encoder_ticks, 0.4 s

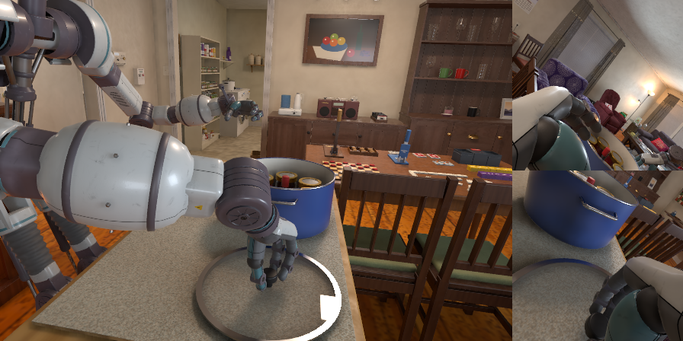R joints 75 47 -70 68 101 -54 -52, 802 -328 44, -1 -1 -100, 51 86 -1, 32, tips 22 33 152, 33 85 154, 9 86 154. L joints 13 47 9 104 120 -53 6, 600 332 263, -2 -97 -25, -98 6 -16, 84, tips 22 -6 153, 34 -110 155, 9 -110 154. Torso joints 530. Base. Camera 838 -847 442, -13 94 -32, 99 15 4
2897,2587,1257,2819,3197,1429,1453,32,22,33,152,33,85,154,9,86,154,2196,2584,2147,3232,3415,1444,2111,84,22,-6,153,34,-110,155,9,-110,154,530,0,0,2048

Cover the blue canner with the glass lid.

2896,2586,1257,2818,3197,1430,1452,38,21,26,153,34,88,155,9,83,154,2196,2584,2147,3232,3415,1444,2111,84,21,-5,153,34,-111,155,9,-109,154,530,0,0,2048
